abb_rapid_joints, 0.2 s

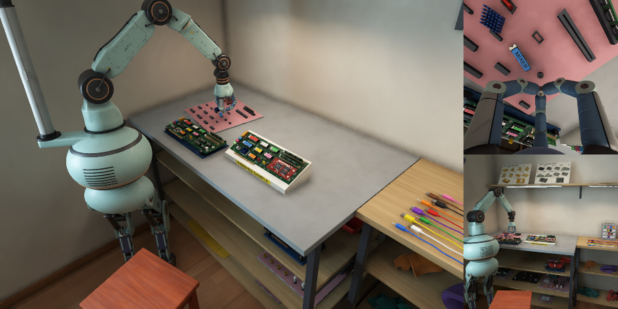R joints 66 44 94 11 39 65, 201 -498 58, 0 0 -100, -75 -66 0, 7, tips 0 -11 132, 10 6 131, -10 6 132. Torso joints 281. Base. Camera -1304 -469 805, 83 -2 -55, -7 -100 -6
MoveAbsJ [65.5,43.9,94.1,10.5,39.3,64.9], vmax, fine, tool0;
g_MoveTo 7.1;
Set_thumb [0.0,-11.4,131.7];
Set_index [10.0,5.9,131.3];
Set_middle [-10.2,5.6,131.7];
Set_torso [280.9];
Set_base [0.0,0.0,0.0];

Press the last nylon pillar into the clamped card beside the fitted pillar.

MoveAbsJ [68.0,40.0,96.7,10.9,41.4,57.8], vmax, fine, tool0;
g_MoveTo 0.0;
Set_thumb [0.0,-7.5,129.5];
Set_index [4.8,3.3,127.9];
Set_middle [-3.8,2.3,127.4];
